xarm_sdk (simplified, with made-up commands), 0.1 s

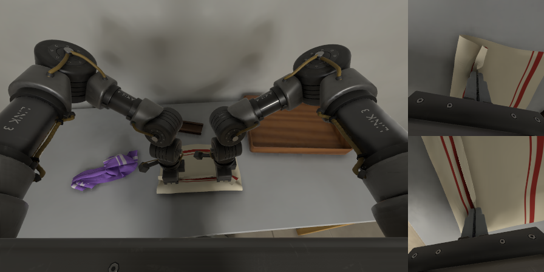R 382 -64 47, 0 0 -100, 100 5 0, 2. L 372 112 48, -3 2 -100, 100 6 -2, 2. Base. Head 0 54. Camera 123 0 665, 59 0 -81, 0 -100 0
right.set_servo_cartesian([382.4, -64.0, 47.4, 179.8, -0.2, 93.0])
right.set_gripper_position(17)
left.set_servo_cartesian([371.8, 112.2, 47.8, -178.6, -1.2, 93.2])
left.set_gripper_position(15)
base.move(0.0, 0.0, 0.0)
head.move(-0.1, 54.1)

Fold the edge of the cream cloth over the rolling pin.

right.set_servo_cartesian([384.9, -63.9, 45.3, 181.4, 0.2, 93.0])
right.set_gripper_position(109)
left.set_servo_cartesian([375.2, 112.3, 45.7, -177.6, -0.8, 93.2])
left.set_gripper_position(107)
base.move(0.1, 0.0, 0.0)
head.move(-0.1, 54.0)
